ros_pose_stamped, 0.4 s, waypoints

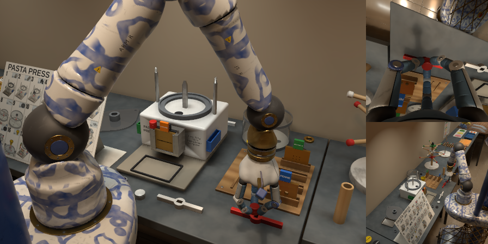R 234 -360 70, 1 0 -100, 43 90 0, 16, tips 0 -15 145, 13 8 145, -15 9 145. Base. Camera -427 -347 654, 85 20 -48, 22 -97 -2
pose: {position: {x: 0.2339, y: -0.3595, z: 0.0698}, orientation: {x: 0.219, y: 0.976, z: 0.002, w: 0.002}}
gripper: {position: 0.0156}
thumb: {thumb_x: 0.0000, thumb_y: -0.0146, thumb_z: 0.1449}
index: {index_x: 0.0131, index_y: 0.0076, index_z: 0.1450}
middle: {middle_x: -0.0152, middle_y: 0.0088, middle_z: 0.1454}
base: {forward: 0.0000, left: 0.0000, turn_left: 0.000}

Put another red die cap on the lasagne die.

pose: {position: {x: 0.3379, y: -0.2432, z: 0.1284}, orientation: {x: 0.126, y: 0.992, z: 0.005, w: 0.004}}
gripper: {position: 0.0157}
thumb: {thumb_x: 0.0000, thumb_y: 0.0096, thumb_z: 0.1295}
index: {index_x: -0.0177, index_y: -0.0096, index_z: 0.1200}
middle: {middle_x: 0.0160, middle_y: -0.0099, middle_z: 0.1204}
base: {forward: 0.0000, left: -0.0001, turn_left: 0.000}
